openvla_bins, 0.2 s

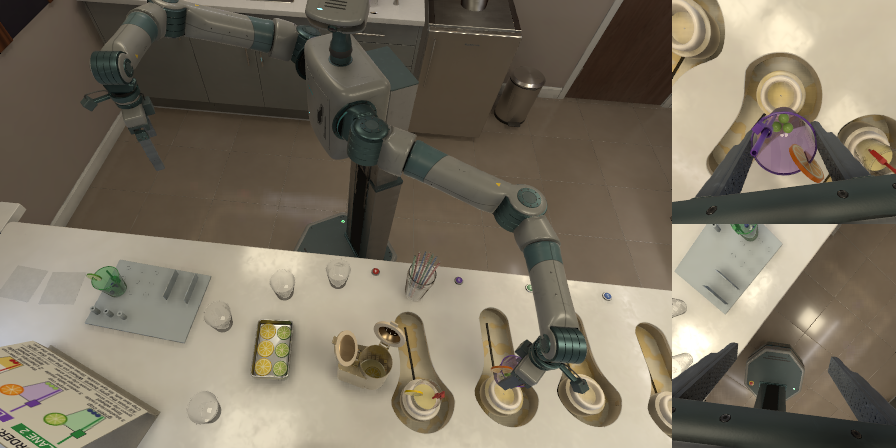R -512 -212 1098, -1 55 84, -40 -77 50, 128. L 469 394 1028, -2 55 84, -72 57 -39, 75. Base. Camera 1202, 1 -55 -83

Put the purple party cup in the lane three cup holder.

128 128 128 128 128 128 255 138 147 138 128 128 128 147 128 128 128
